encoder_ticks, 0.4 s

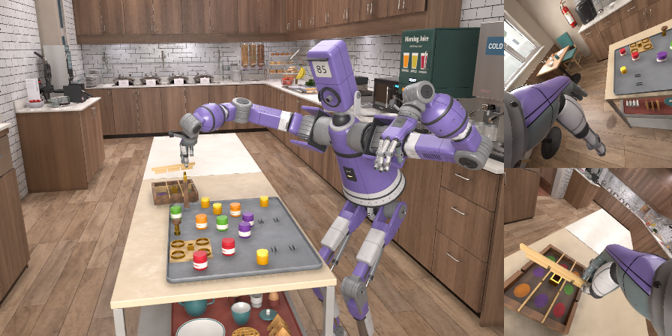R joints 149 53 -124 71 77 -107 125, 529 -504 154, -1 -4 -100, -43 -90 4, 0, tips 15 38 124, 24 53 125, 7 53 125, -10 43 56. L joints 148 93 -70 118 94 -97 26, 388 392 300, 0 0 -100, -100 0 0, 96, tips 15 12 123, 21 -106 124, 4 -106 125, -13 -107 122. Torso joints 326. Base. Camera 1498 1055 632, -63 -73 -27, -75 66 -2
3746,2652,639,2852,2919,830,3465,0,15,38,124,24,53,125,7,53,125,-10,43,56,3729,3104,1256,3395,3121,949,2343,96,15,12,123,21,-106,124,4,-106,125,-13,-107,122,326,0,0,2048

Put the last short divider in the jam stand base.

3650,2666,650,2865,2899,903,3517,0,15,51,119,22,47,122,6,46,122,-10,43,56,3729,3105,1255,3395,3121,949,2343,96,15,12,123,21,-106,124,4,-106,125,-13,-107,122,326,0,0,2048
